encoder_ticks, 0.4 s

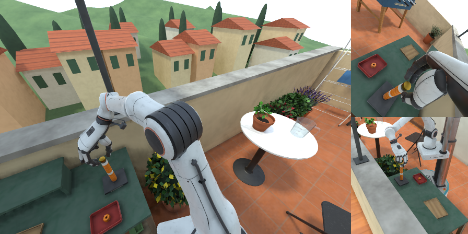R joints -33 27 85 14 86 -129, 472 424 1000, 2 1 -100, -54 84 0, 36, tips 21 38 177, 34 95 178, 9 95 178, -14 57 93, -31 56 84. Torso joints 487. Base. Camera 26 141 1565, 77 -16 -62, -20 -98 0
1676,2352,3010,2208,3026,579,36,21,38,177,34,95,178,9,95,178,-14,57,93,-31,56,84,487,0,0,2048

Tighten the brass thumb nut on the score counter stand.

1639,2522,2744,1919,3436,145,20,21,44,176,34,91,177,9,90,177,-14,57,93,-30,55,84,487,0,0,2048
